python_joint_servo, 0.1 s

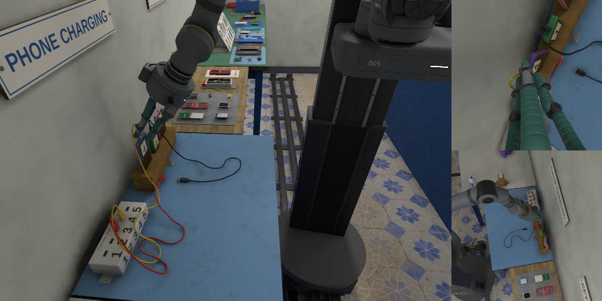R joints 6 77 59 96 4 -12 32, 289 -578 181, 7 -58 -81, -91 29 -29, 24. Torso joints 919. Base. Camera 837 -206 588, -77 -20 -61, -23 97 -3
arm.servo_j([0.098, 1.343, 1.023, 1.675, 0.068, -0.205, 0.556])
arm.gripper.move(0.024)
torso.move(0.919)
base.move(0.000, 0.000, 0.000)

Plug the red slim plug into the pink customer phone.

arm.servo_j([0.059, 1.384, 0.968, 1.739, 0.068, -0.218, 0.555])
